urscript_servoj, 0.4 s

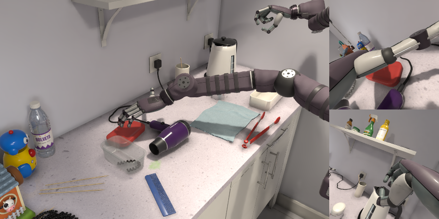R joints -49 40 -88 111 -65 -73 73, 680 -261 317, 51 45 -73, 74 20 64, 8, tips 16 24 122, 16 60 123, 7 35 79, -9 32 70, -22 32 62. L joints -26 91 -85 58 32 27 54, 833 373 32, 27 19 -94, -56 -77 -31, 104, tips 140 -4 37, 22 -119 138, 3 -127 139, -14 -121 134, -27 -98 120. Torso joints 537. Camera 109 1072 689, 56 -66 -51, -76 -65 0
servoj([-0.8537, 0.6941, -1.5428, 1.9326, -1.1332, -1.2809, 1.2708]) # right
rq_move(237) # right
set_thumb([0.016, 0.024, 0.122]) # right
set_index([0.016, 0.060, 0.123]) # right
set_middle([0.007, 0.035, 0.079]) # right
set_ring([-0.009, 0.032, 0.070]) # right
set_little([-0.022, 0.032, 0.062]) # right
servoj([-0.4621, 1.5827, -1.4842, 1.0054, 0.5516, 0.4689, 0.9466]) # left
rq_move(22) # left
set_thumb([0.140, -0.004, 0.037]) # left
set_index([0.022, -0.119, 0.138]) # left
set_middle([0.003, -0.127, 0.139]) # left
set_ring([-0.014, -0.121, 0.134]) # left
set_little([-0.027, -0.098, 0.120]) # left
set_torso([0.537])

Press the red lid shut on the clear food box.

servoj([-0.8528, 0.6945, -1.5424, 1.9318, -1.1334, -1.2804, 1.2713]) # right
rq_move(238) # right
set_thumb([0.016, 0.025, 0.122]) # right
set_ring([-0.009, 0.032, 0.069]) # right
servoj([-0.2421, 1.1503, -0.9501, 0.9506, 0.5234, 0.4052, 0.1399]) # left
rq_move(23) # left
set_middle([0.003, -0.128, 0.139]) # left
set_ring([-0.014, -0.122, 0.134]) # left
set_little([-0.027, -0.098, 0.121]) # left
